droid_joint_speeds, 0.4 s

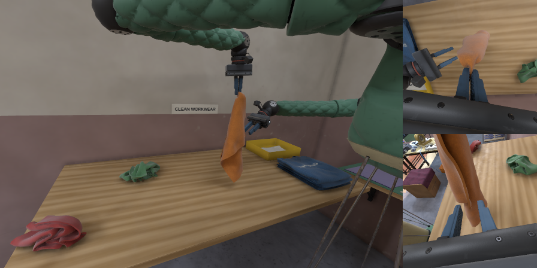R joints 58 42 -80 109 110 -46 -59, 639 34 301, -20 82 -53, 97 24 0, 30. L joints 91 47 -89 122 95 -87 -125, 638 123 493, -4 -9 -100, 34 93 -9, 5. Torso joints 936. Base. Camera -72 625 531, 87 -40 -28, -40 -91 7

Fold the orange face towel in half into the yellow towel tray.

[-0.01, -0.10, -0.06, -0.04, -0.08, 0.07, 0.05, 0.73, 0.00, 0.00, 0.00, 0.00, 0.00, 0.00, 0.00, 0.98, 0.001, 0.000, 0.000, 0.000]
